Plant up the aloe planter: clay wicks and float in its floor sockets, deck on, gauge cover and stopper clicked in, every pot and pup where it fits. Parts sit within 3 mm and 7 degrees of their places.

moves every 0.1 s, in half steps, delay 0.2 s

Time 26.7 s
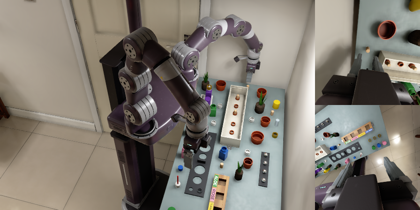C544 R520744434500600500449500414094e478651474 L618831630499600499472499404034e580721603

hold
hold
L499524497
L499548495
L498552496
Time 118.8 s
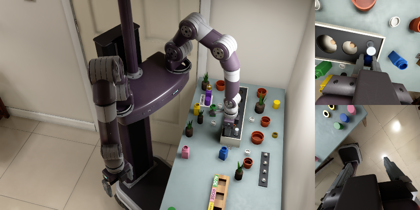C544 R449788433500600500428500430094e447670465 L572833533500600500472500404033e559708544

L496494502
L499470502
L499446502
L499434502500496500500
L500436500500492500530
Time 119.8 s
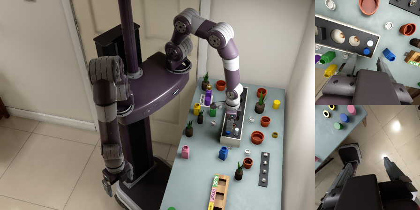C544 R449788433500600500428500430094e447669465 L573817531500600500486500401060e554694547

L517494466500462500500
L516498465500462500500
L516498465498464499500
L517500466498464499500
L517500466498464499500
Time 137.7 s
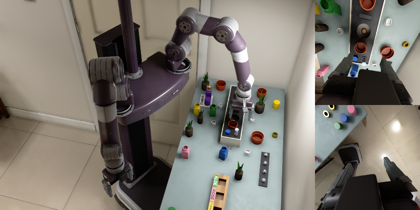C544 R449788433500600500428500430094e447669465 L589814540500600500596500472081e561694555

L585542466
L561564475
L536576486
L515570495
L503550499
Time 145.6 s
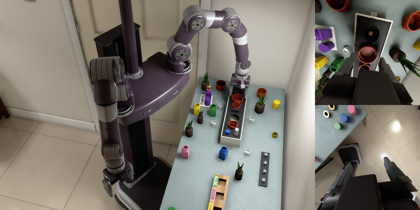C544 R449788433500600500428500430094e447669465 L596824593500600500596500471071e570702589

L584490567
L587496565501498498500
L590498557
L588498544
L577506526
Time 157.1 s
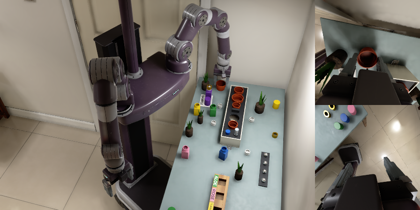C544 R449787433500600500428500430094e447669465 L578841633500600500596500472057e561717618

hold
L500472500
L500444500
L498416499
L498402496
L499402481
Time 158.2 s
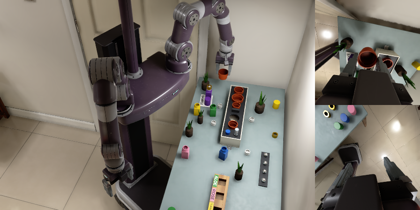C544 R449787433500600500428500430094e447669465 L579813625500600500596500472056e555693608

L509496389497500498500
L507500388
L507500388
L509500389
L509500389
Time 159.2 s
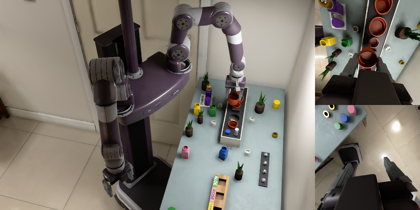C544 R449788433500600500428500430094e447669465 L584810572501600501596500472056e559688573

L501554475
L500544493
L499526502
hold
hold
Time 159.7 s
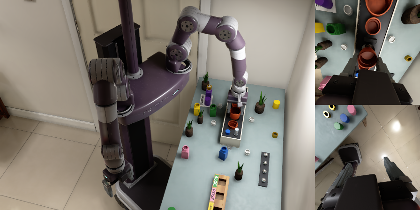C544 R449788433500600500428500430094e447669464 L585822558500600500596500472056e564699564

hold
hold
hold
hold
L500498504
hold
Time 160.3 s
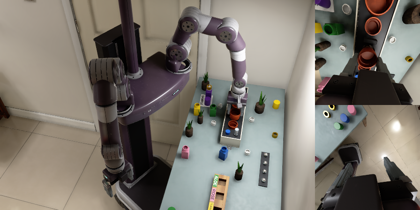C544 R449788433500600500428500430094e447669464 L585824558501600500596499472056e564700564

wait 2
L499500502
L498500503
L498502503
L498506503
L499508502
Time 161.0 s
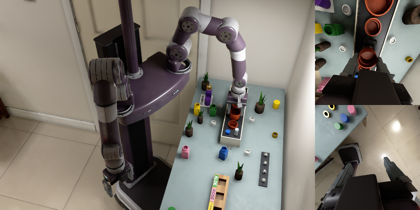C544 R449788433500600500428500430094e447669464 L585824558501600500596499472056e564700564

L499510502
L499508502
L499508502
L499508502
L499510502
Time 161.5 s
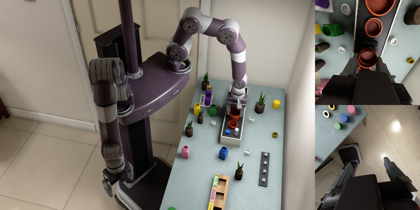C544 R449788433500600500428500430094e447669464 L585827558501600500596499472056e565702564

L499508502
L499508502
L499508502
L499510502
L499508502
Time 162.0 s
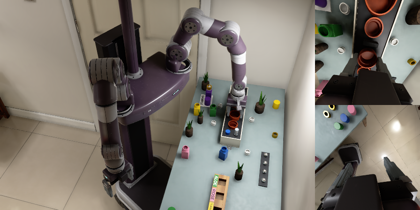C544 R449788433500600500428500430094e447669464 L585829559501600500596499472056e566704564

L499508502
L497506501500500500515
hold
L499500502
hold
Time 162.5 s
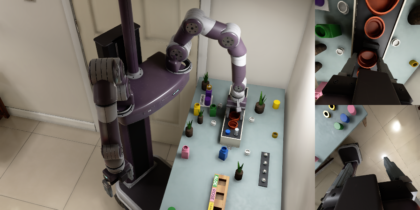C544 R449788433500600500428500430094e447669464 L585832559501600500596499472071e567707564

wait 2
L499470502
L498442496500500500488
L495432474
L493440445
L491454416499500502500
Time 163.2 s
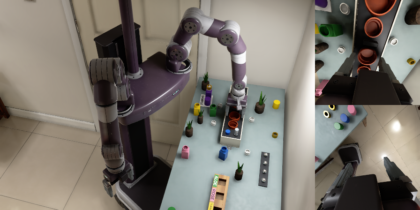C544 R449788433500600500428500430094e447669464 L585827558501600500596499472069e565702564

L490470397
L487484386
L488490382
L488494382
L487494384
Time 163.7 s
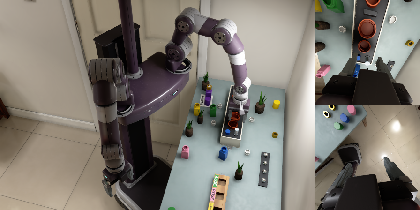C544 R449788433500600500428500430094e447669464 L583816537501600500596499472059e558695551

L489494385
L489496385
L487496384
L487496384
L487498386
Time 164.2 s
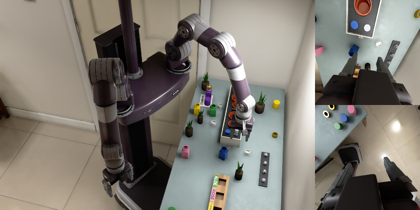C544 R449788433500600500428500430094e447669464 L581815506501600501596500472059e554700535

L489504396
L492510419497502501500
L494512446
L496508475497500501500
hold
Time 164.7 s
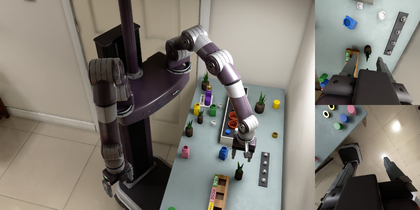C544 R449788433500600500428500430094e447669464 L578816479500600501596500472059e551710521

hold
hold
L501526505500510500500
L503554506500518500497
L503578506500522500500
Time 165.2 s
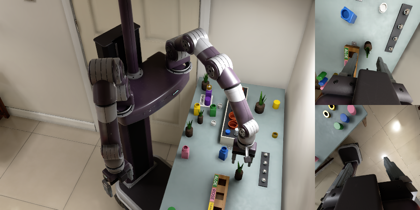C544 R449788433500600500428500430094e447669465 L578817475500600500596500472059e550713519

L502582504498522499497
L501570503498514499500
L499548502498504499497
L499524502
L501508503498500499497
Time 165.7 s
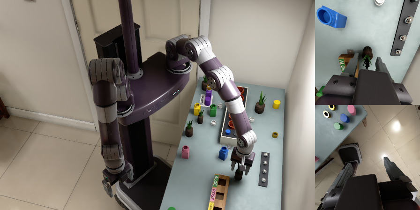C544 R449788433500600500428500430094e447669465 L578835476500600500590500457053e552727517

hold
L501500503500500500497
L499498502
L499498502500500500497
hold
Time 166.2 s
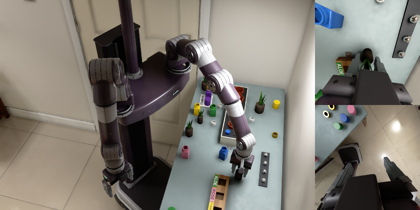C544 R449788433500600500428500430094e447669464 L578839476500600500590500457044e552730517

L501498503497500501497
hold
L501498503500500500497
hold
L499498502500500500497
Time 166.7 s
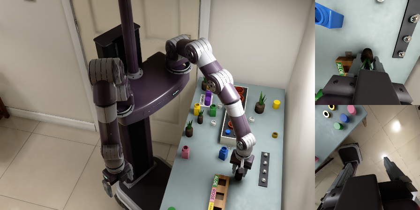C544 R449788433500600500428500430094e447669464 L578839476500600499590500457038e553730517

hold
hold
hold
L501470503
L501438503
L501408503
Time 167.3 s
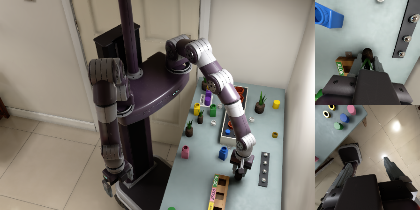C544 R449788433500600500428500430094e447669464 L578839476500600500590500457034e552730517

L498394511
L500396528
L501410554502496501500
L504434581502494501500
Re502500497 L503454601502492501500e496438562
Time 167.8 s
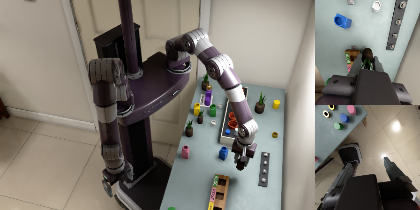C544 R449788433500600500428500430094e447669464 L578817478500600499590499457034e551711521

L505474614502492501500
L505484619502492501500
L505492619502492501500
L505494619502492501500
L504496620502492501500
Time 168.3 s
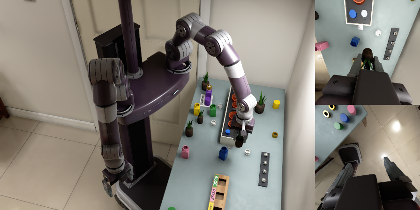C544 R449788433500600500428500430094e447669464 L579806503500600499593499463034e550694536

L504498620503492499500
L504504616503492499500
L503514606503494499500
L502532580502494501500
L501546549
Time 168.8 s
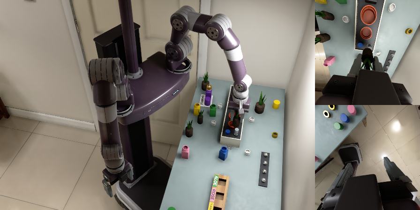C544 R449788433500600500428500430094e447669464 L580806532500600499595500469034e552687552

L501550522
L499544509
L500526504501500498500
L498508503
hold
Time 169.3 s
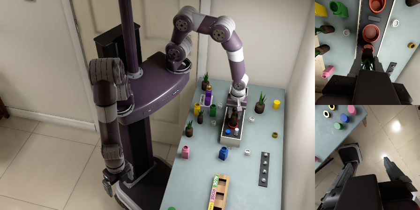C544 R449788433500600500428500430094e447669464 L581815544499600499596501472034e558694556

hold
hold
L502500501
L502502504
L501504503
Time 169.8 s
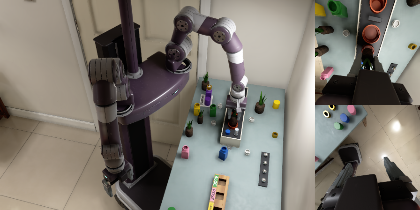C544 R449788433500600500428500430094e447669464 L581818544500600500596500472034e558695556

L499506502
L499508502
L499510502
L499510502
L499508502
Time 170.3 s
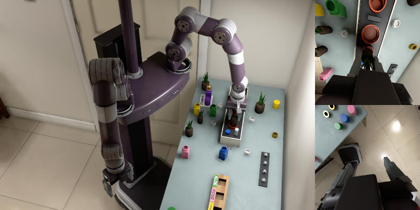C544 R449788433500600500428500430094e447669464 L581819544500600500596500472034e559696555

L501508503
L499510502
L499510502
L499508502
L499508502
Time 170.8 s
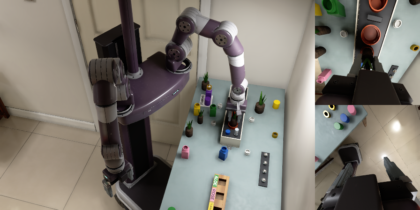C544 R449788433500600500428500430094e447669464 L581822544500600500596500472034e560699555

L499510502
L499510502
L499508502
L499508502
L499510502
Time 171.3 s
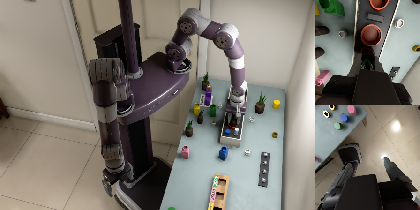C544 R449788433500600500428500430094e447669464 L581825544500600500596500472034e561701554

L499510502
L501508503
L499508502
L499508502500500500517
hold
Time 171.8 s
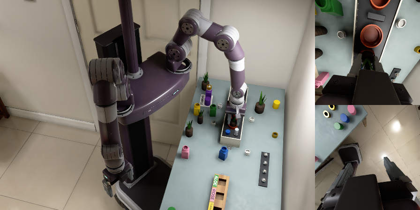C544 R449788433500600500428500430094e447669464 L581828544500600500596500472034e562704554

hold
L499500502
hold
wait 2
L499476502
L499450502
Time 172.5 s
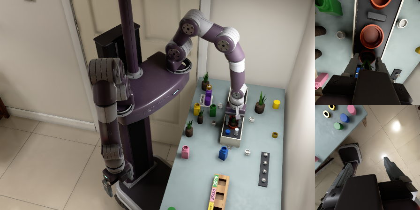C544 R449788433500600500428500430094e447669464 L581829544500600500596500472051e563705554

L499428502
L498416503500500500503
L496416502
L491426504
L473448507
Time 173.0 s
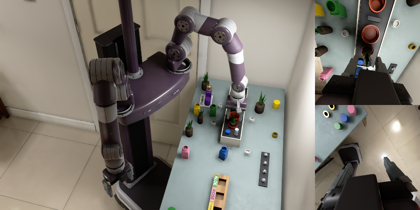C544 R449788433500600500428500430094e447669464 L581816544500600499596499472053e558693556

L457468510
L451488513
L455500511
L473504507
hold
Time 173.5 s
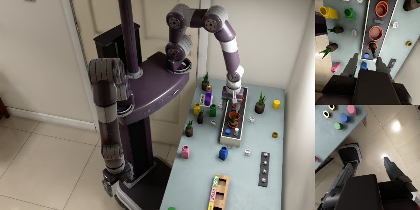C544 R449788433500600500428500430094e447669464 L575804545501600500596499472054e549683559

hold
L499498502
hold
B499500500
B490500500
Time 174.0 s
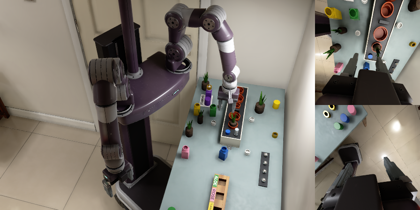C544 R449788433500600500428500430094e447669464 L570805546500600500596500472054e547682559

B475499500
B460498499
B452498499
B452498499
B460498499
